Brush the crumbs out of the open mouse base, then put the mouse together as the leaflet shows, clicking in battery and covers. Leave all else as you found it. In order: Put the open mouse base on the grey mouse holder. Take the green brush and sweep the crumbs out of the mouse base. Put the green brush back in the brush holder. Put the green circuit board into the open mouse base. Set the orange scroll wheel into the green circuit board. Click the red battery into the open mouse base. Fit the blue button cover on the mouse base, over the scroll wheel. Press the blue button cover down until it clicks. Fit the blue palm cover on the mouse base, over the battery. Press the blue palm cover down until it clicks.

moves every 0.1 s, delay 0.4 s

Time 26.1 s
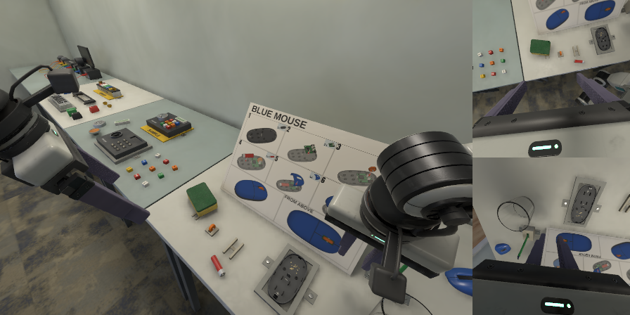C537 R558594297520595523425500566030e619524267 L448574315530591530571500429128e376557264

R512510500
R504504500500501499500
hold
hold
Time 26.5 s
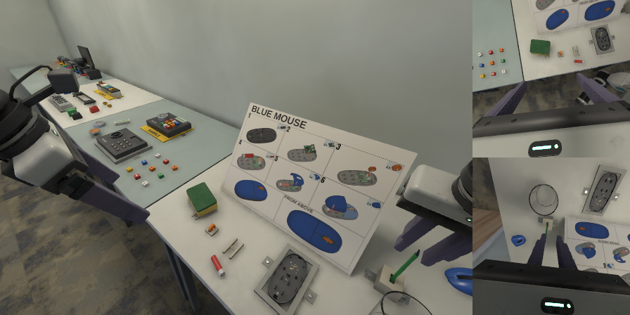C537 R577586294517596520424499566026e632530246 L448574315530591530571500429128e375557264

R502511503
R504521505
R505526505
R505526505
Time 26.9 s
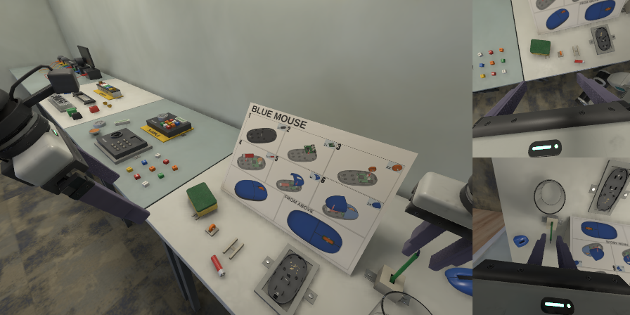C537 R581589294517597519425500566026e633532243 L448574315530591530571500429128e376557264

R504523505
R503519504
R502514503
R502509502
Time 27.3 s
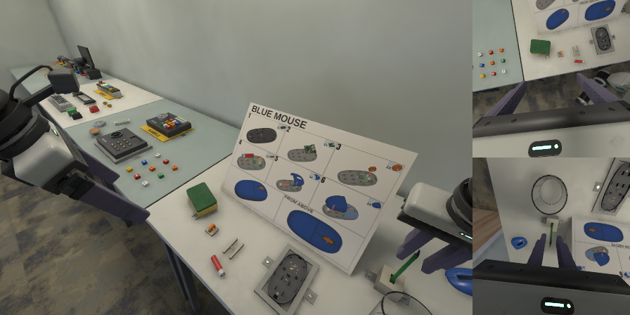C537 R582597296518597519425500566026e634534243 L448574315530591530571500429128e376557264

hold
hold
hold
R500500500500500500474
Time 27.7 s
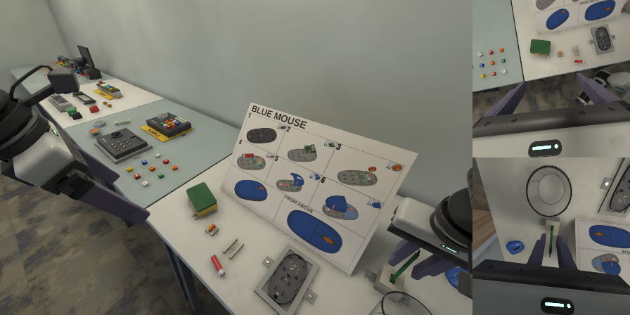C537 R584605298518597519425500566026e634537243 L448574315530591530571500429128e376557264

hold
hold
hold
hold
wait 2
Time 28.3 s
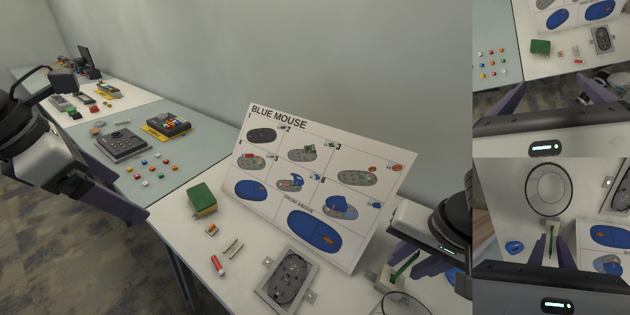C537 R584606298518596520425500566026e634537242 L448574315530591530571500429128e376557264

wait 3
R499491500
R499482500
R500478500e499491499
R498479500
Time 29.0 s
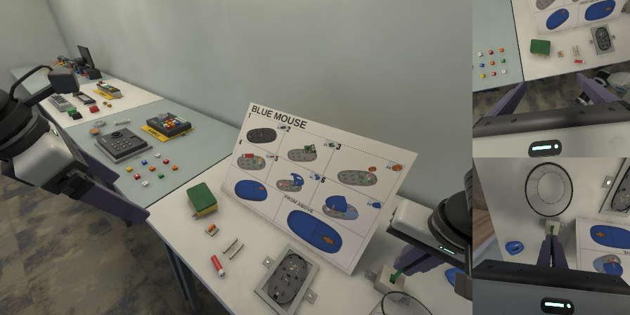C537 R584606298518597519425500566005e634537242 L448574315530591530571500429128e376557264

R483483502
R466488505
R452494507
R444501507e465481554
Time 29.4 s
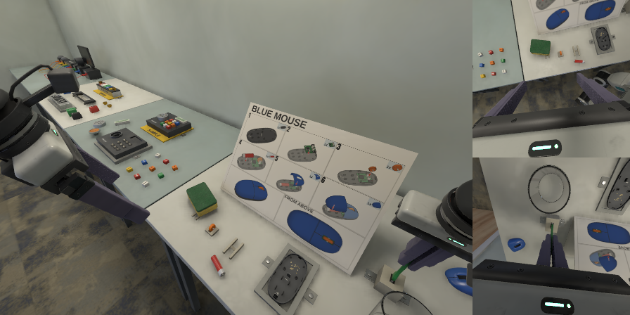C537 R584600298517596520425500566005e634535242 L448574315530591530571500429128e376557265

R442506507e459483552
R444507507
R452509506
R461510505
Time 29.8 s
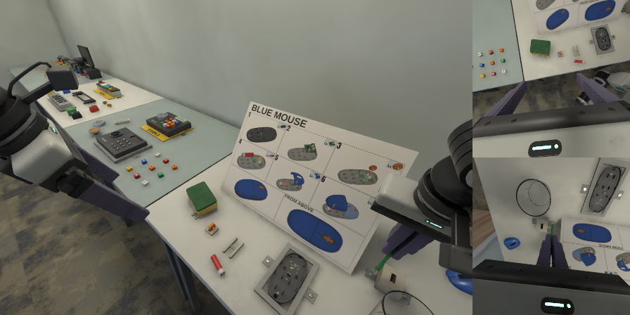C537 R570594300518596519425501566005e627528256 L448573315530591530571500429128e376557265

R473514504
R484516502
R493511501
hold
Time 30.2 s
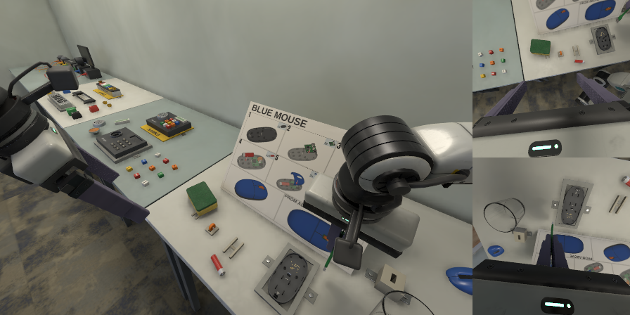C537 R547597302519596519425501566005e608523277 L448573315530591530571500429128e376557265

hold
R500500500
R500501500
R498506502
